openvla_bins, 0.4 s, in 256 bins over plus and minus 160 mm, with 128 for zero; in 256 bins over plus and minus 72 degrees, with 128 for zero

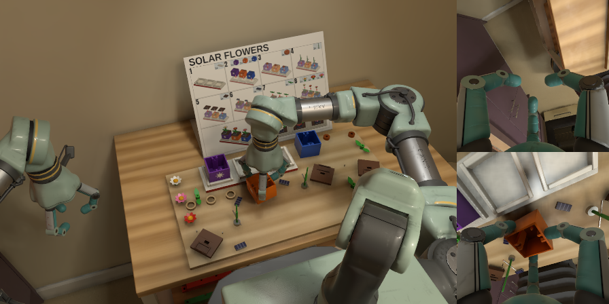R 91 82 1008, 3 69 72, 80 42 -43, 55, tips 0 -39 144, 24 14 132, -34 21 144. L -344 143 844, 3 69 72, 91 -32 27, 42, tips 0 29 132, 25 -14 132, -25 -14 132. Base. Camera 847, -3 -69 -73

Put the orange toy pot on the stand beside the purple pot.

119 100 126 124 102 96 73 128 128 128 128 128 128 128 128 128 128 128 128 128 128 128 76 128 128 128 128 128 128 128 128 128 128 128 128
